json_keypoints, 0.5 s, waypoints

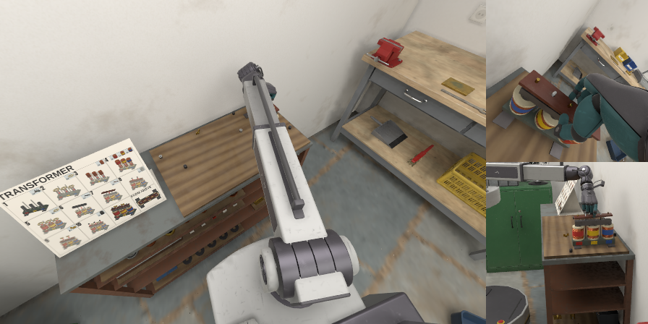R 784 -218 157, 2 0 -100, 26 -96 0, 14, tips 17 24 104, 17 73 105, 7 33 70, -7 29 64, -17 31 56. Base. Camera 22 148 837, 54 -18 -82, -32 -95 0
{"arm": {"points": [781.8, -217.7, 276.9, 779.3, -201.4, 156.9, 788.2, -233.8, 157.0], "thumb": [17.0, 24.1, 104.3], "index": [16.9, 72.6, 105.4], "middle": [6.6, 32.7, 70.0], "ring": [-7.5, 29.2, 64.1], "little": [-16.7, 31.3, 56.3]}, "base": [0.0, 0.0, 0.000]}

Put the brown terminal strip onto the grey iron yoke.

{"arm": {"points": [781.9, -217.4, 265.1, 781.2, -207.7, 145.1, 786.5, -227.0, 145.2], "thumb": [17.8, 32.4, 101.5], "index": [18.1, 63.6, 102.5], "middle": [6.6, 32.9, 69.8], "ring": [-7.7, 29.4, 62.9], "little": [-16.5, 30.6, 57.8]}, "base": [0.2, 0.2, 0.000]}
